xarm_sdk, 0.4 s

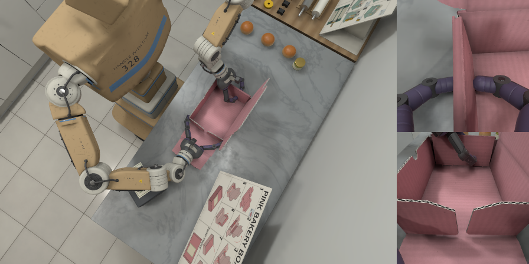R 447 -84 46, 3 94 -34, 100 -3 0, 126, tips 0 -90 136, 0 91 136. L 485 118 23, 69 -1 -72, -3 -100 -1, 15, tips 0 19 130, 0 -13 131. Base. Camera 533 -279 1068, -10 16 -98, 84 55 0
right.set_servo_cartesian([447.4, -83.9, 45.7, 179.4, -69.9, 88.8])
right.set_gripper_position(850)
right.move_thumb(0.0, -89.7, 136.2)
right.move_index(0.0, 91.1, 136.1)
left.set_servo_cartesian([485.0, 117.6, 22.6, -179.0, -43.8, -2.4])
left.set_gripper_position(102)
left.move_thumb(0.0, 18.9, 129.6)
left.move_index(0.0, -12.8, 130.6)
base.move(0.0, 0.0, 0.0)

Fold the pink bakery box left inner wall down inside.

right.set_servo_cartesian([447.5, -84.3, 45.4, 179.4, -69.9, 88.8])
right.move_thumb(0.0, -88.4, 137.5)
right.move_index(0.0, 87.1, 138.1)
left.set_servo_cartesian([484.1, 118.8, 22.2, -178.9, -43.9, -2.4])
left.set_gripper_position(88)
left.move_thumb(0.0, 16.8, 128.4)
left.move_index(0.0, -12.5, 130.4)
